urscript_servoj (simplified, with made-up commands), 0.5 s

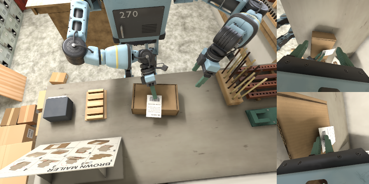R joints 89 12 -104 105 27 -75 17, 479 47 100, 69 19 -70, 72 -5 70, 13. L joints 82 56 -63 111 89 -87 133, 454 239 215, 12 -28 -95, 98 -13 16, 90. Torso joints 504. Base. Camera 838 -39 840, -47 0 -89, 8 100 -4
right: servoj([1.5533, 0.2102, -1.8193, 1.8365, 0.4641, -1.3028, 0.2932])
right: rq_move(225)
left: servoj([1.4390, 0.9740, -1.1044, 1.9294, 1.5460, -1.5166, 2.3248])
left: rq_move(47)
set_torso([0.504])
set_base([0.000, 0.000, 0.0000])

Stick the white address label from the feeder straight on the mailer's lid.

right: servoj([1.5755, 0.2141, -1.8169, 1.7624, 0.4976, -1.2262, 0.2535])
left: servoj([1.4379, 0.9736, -1.1050, 1.9290, 1.5456, -1.5161, 2.3247])
